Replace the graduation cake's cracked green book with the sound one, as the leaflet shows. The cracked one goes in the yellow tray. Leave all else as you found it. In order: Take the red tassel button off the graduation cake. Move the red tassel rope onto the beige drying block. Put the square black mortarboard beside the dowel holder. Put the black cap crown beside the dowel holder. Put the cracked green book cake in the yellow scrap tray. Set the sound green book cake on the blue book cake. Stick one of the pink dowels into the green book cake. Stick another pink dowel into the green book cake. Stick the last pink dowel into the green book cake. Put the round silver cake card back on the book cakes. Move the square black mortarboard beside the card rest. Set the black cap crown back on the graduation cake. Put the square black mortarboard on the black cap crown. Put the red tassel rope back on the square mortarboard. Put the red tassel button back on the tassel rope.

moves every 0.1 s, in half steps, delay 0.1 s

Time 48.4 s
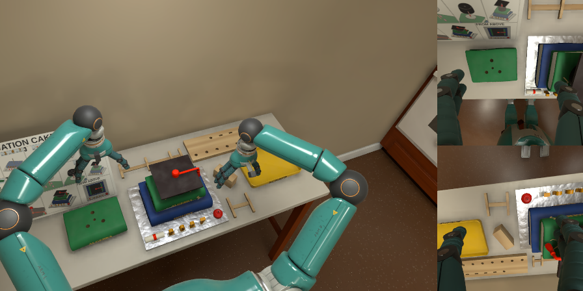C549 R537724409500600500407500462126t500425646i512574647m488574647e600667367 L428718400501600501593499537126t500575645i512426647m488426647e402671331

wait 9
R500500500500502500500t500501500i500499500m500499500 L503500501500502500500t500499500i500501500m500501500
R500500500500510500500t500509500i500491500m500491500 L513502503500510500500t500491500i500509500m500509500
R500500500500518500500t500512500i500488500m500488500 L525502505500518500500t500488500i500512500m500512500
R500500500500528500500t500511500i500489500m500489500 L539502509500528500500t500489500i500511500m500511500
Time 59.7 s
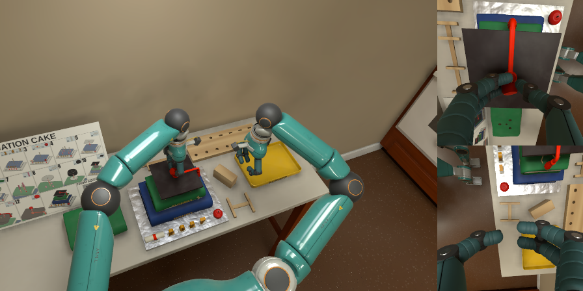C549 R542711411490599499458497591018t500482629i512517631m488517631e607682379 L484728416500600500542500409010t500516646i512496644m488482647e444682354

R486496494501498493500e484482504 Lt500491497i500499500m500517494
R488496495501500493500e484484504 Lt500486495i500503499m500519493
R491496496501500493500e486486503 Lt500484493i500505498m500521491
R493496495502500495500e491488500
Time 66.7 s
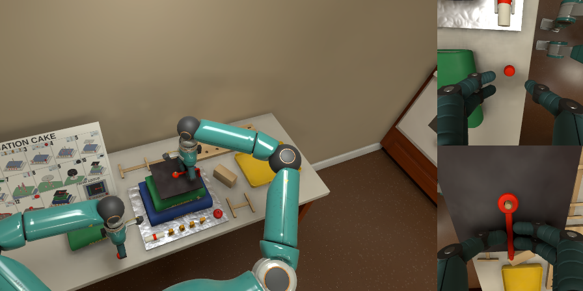C549 R494738419500600500458500591008t500487629i512512630m488512630e565680397 L446760358500600500543500410042t500530645i512471646m488471647e384688320

Ri500499500
Rt500501500m500499500 Lm500499500
Lt500511502i500489502m500488502
Ri500499500 Lt500536501i500464501m500464501
Rm500499500 Lt500558490i500446492m500441490
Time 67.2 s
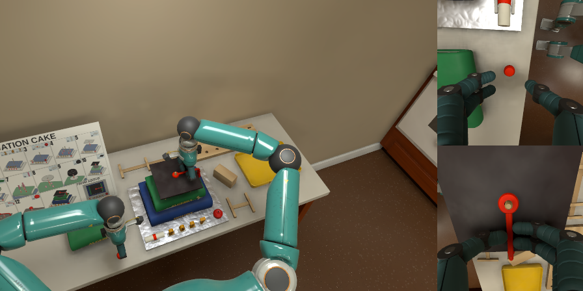C549 R494738419500600500458500591006t500488628i512511629m488511630e565680397 L446760358500600500543500410042t500530645i512471646m488471647e384688320

Rt500501500 Lt500556481i500439480m500441481
Lt500539480i500457480m500459480
Ri500499500 Lt500520486
Li500492494m500492494
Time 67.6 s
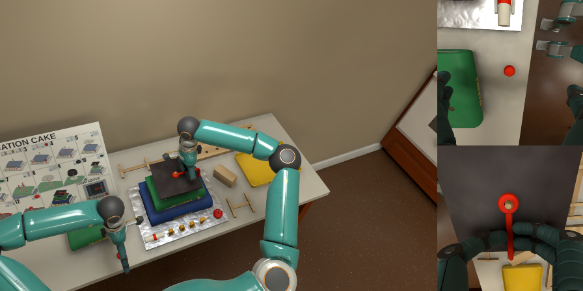C549 R494738419500600500458500591006t500488629i512511630m488511630e565680397 L446760358500600500543500410126t500593633i512406634m488406635e384688320

Lt500507493
Lt500502498
R500500500 L501496502t500496503i500505503m500505503
R500494500 L503478505t500488510i500513508m500513508
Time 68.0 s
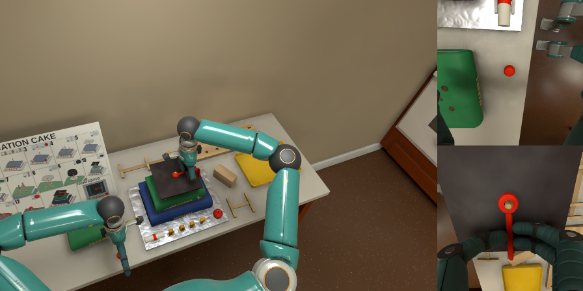C549 R494738419500600500458500591006t500488629i512511630m488511630e565680397 L446760358500600500543500410126t500602626i512399629m488398629e384688320

R500486500i500498500 L508456512i500512508m500513508
R500480500t500502500m500498500 L513434516t500497502i500503502m500503502e518466504
R500478500t500502499 L516418519t500486508i500512506m500512506e522458504
R500472500 L518408522t500497502i500505503m500503502e523460506
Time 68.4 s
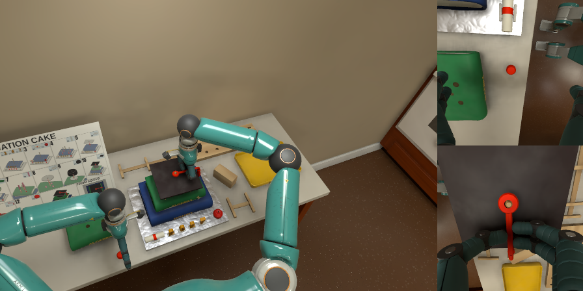C549 R494736419500600500458500591006t500488629i512511630m488511630e565679396 L447753360500600500543500410126t500592634i512410636m488410636e386684321

R500466500t500502499i500498499m500498499 L518408527t500485508i500515507m500513506e528462510
R500452500e494476489 L527418540t500503499i500497499m500497499
R504440503500504500500 L539434554t500495503i500504502m500505503
R523446510500516500500 L548460567t500507497i500493497m500494498
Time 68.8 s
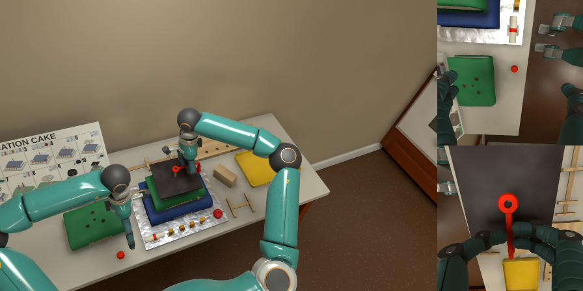C549 R494727419500600500458500591005t500488629i512510630m488510630e564676395 L452731367500600500543500410126t500582640i512420642m488418640e392676324

R546462524500532500500 L556484577i500495497m500496498
R568484535500546500500 L558492582500500500500
R579502540500556500500 L558494582
R582516541500560500500e555506489 L558498582e583504552
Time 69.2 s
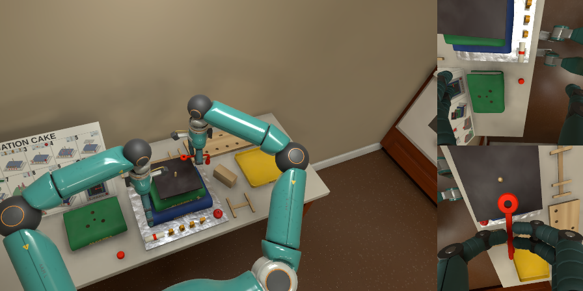C549 R501718422500600500475500597005t500488629i512510630m488510630e570673393 L462725381500600500543500410126t500588638i512414639m488413639e407674337

R579524540500558500500e553508489 L557500581e587504547
R572546535502550499500e549518495 L557498581
R563572530502544499500e546528498 L557500581
R556586530500540500500e540532499 L553502576
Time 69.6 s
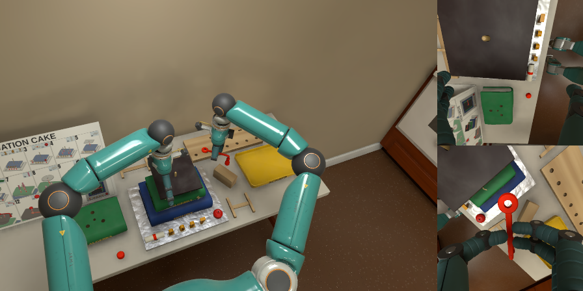C549 R518723431500600500518500598005t500488629i512510630m488510630e582676391 L475725399500600499542500409126t500589637i512412638m488412638e427676348

R552588527500538500500e534532500 L545504565
R546582524500534500500e528530501 L528514542502498499500
R542572521502530499500e522522500 L513522520
R530558514502520499500 L503516510502500499500
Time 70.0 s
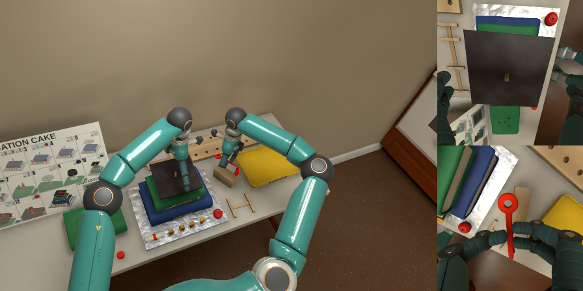C549 R532744438500600500550500587005t500488629i512510630m488510630e589683391 L486726415500600499543500410126t500589637i512412638m488412638e447681354

R515540508500512500500
R506522503
hold
R500500500
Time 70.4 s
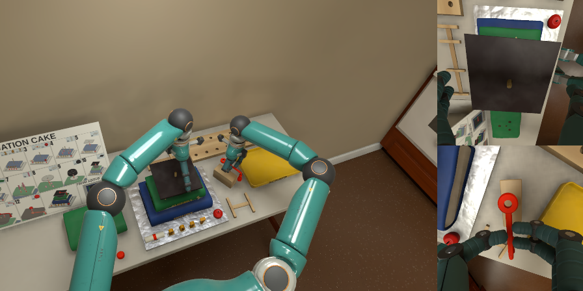C549 R536753440500600500559500581005t500488629i512510630m488510630e591686391 L487728417500600500543500410126t500589637i512412638m488412638e447682355

hold
R500502500
R501518502
R505534504
R502542504
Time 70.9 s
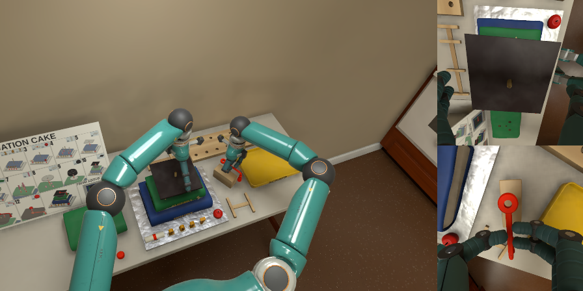C549 R536755440500600500559500581005t500488629i512510630m488510630e591687392 L487728416500600500543500410126t500589637i512412638m488412638e447682355

R501544502
R500540500
R500532500
R500522500
